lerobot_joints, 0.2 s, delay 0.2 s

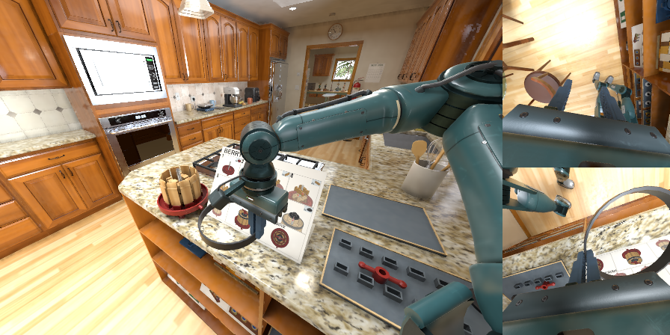R joints 127 37 -114 120 115 -76 -51, 362 -124 220, -1 0 -100, 83 56 -1, 4. L joints 105 80 -82 105 -82 112 -145, 376 424 271, -1 2 -100, 15 -99 -2, 52. Torso joints 485. Base. Camera 115 -30 525, 83 -28 -48, -31 -95 0
{"right_j1.pos": 126.6, "right_j2.pos": 36.6, "right_j3.pos": -114.5, "right_j4.pos": 119.6, "right_j5.pos": 115.5, "right_j6.pos": -76.0, "right_j7.pos": -50.5, "right_grip.pos": 4, "left_j1.pos": 105.4, "left_j2.pos": 79.5, "left_j3.pos": -82.5, "left_j4.pos": 104.7, "left_j5.pos": -81.6, "left_j6.pos": 112.2, "left_j7.pos": -144.7, "left_grip.pos": 48, "t1.pos": 484.9, "forward.pos": 0.0, "left.pos": 0.0, "turn_left.pos": 0.0}

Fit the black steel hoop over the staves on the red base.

{"right_j1.pos": 126.7, "right_j2.pos": 36.8, "right_j3.pos": -114.4, "right_j4.pos": 119.9, "right_j5.pos": 115.3, "right_j6.pos": -75.9, "right_j7.pos": -50.5, "right_grip.pos": 0, "left_j1.pos": 105.4, "left_j2.pos": 79.5, "left_j3.pos": -82.5, "left_j4.pos": 104.7, "left_j5.pos": -81.6, "left_j6.pos": 112.1, "left_j7.pos": -144.7, "left_grip.pos": 48, "t1.pos": 485.0, "forward.pos": 47.6, "left.pos": 54.0, "turn_left.pos": -6.3}
